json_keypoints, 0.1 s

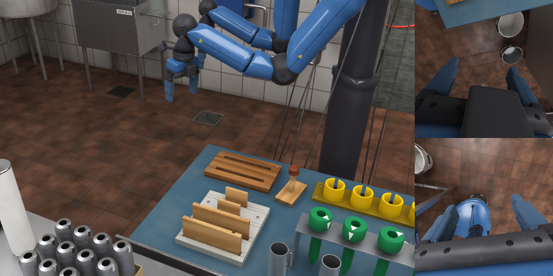R 331 -422 204, 11 -8 -99, -41 -91 3, 94. L 529 -22 273, 8 -5 -100, 92 40 5, 87. Base. Camera 840 1169 891, -27 -80 -54, -95 32 -1
{"right": {"points": [318.1, -412.1, 322.6, 354.4, -370.1, 201.8, 308.0, -474.2, 205.5]}, "left": {"points": [520.3, -15.1, 392.4, 578.6, -0.4, 275.5, 480.0, -42.9, 270.4]}, "base": [0.0, 0.0, 0.000]}

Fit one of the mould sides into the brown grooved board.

{"right": {"points": [317.9, -411.2, 322.9, 354.2, -369.3, 202.2, 307.8, -473.4, 206.0]}, "left": {"points": [514.9, 40.0, 392.0, 559.9, 42.7, 275.8, 499.7, 12.7, 271.3]}}
